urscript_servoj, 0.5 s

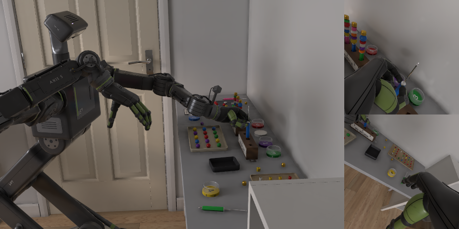R joints 144 76 -111 125 94 -80 41, 390 -289 243, 0 0 -100, 99 16 0, 96, tips 15 -12 123, 21 106 124, 4 106 125, -13 107 122, -28 104 102. L joints 80 14 -87 67 15 -78 157, 737 103 107, 82 -23 -52, -28 -96 -1, 3, tips 18 -33 107, 18 -58 108, 6 -44 66, -10 -42 59, -21 -41 53. Torso joints 311. Base. Camera 794 -1315 660, -24 91 -34, 97 24 -4
servoj([2.5069, 1.3284, -1.9423, 2.1892, 1.6397, -1.3916, 0.7098]) # right
rq_move(0) # right
set_thumb([0.015, -0.012, 0.123]) # right
set_index([0.021, 0.106, 0.124]) # right
set_middle([0.004, 0.106, 0.125]) # right
set_ring([-0.013, 0.107, 0.122]) # right
set_little([-0.028, 0.104, 0.102]) # right
servoj([1.3922, 0.2366, -1.5108, 1.1667, 0.2533, -1.3689, 2.7423]) # left
rq_move(248) # left
set_thumb([0.018, -0.033, 0.107]) # left
set_index([0.018, -0.058, 0.108]) # left
set_middle([0.006, -0.044, 0.066]) # left
set_ring([-0.010, -0.042, 0.059]) # left
set_little([-0.021, -0.041, 0.053]) # left
set_torso([0.311])
set_base([0.000, 0.000, 0.0000])

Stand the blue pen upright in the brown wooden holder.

servoj([1.3576, 0.2288, -1.5162, 1.1456, 0.2231, -1.3478, 2.7641]) # left
rq_move(255) # left
set_thumb([0.018, -0.037, 0.105]) # left
set_index([0.018, -0.055, 0.106]) # left
set_middle([0.006, -0.044, 0.067]) # left
set_ring([-0.010, -0.042, 0.058]) # left
set_base([0.000, 0.000, -0.0001])
